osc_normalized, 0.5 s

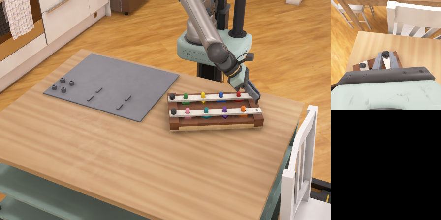R 483 397 129, -16 67 -73, 97 23 -1, 19. Camera 1871 694 1098, -72 -35 -60, -43 90 -1

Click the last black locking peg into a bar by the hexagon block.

[-0.011, 0.029, -0.119, 0.012, -0.011, 0.001, 0.99]
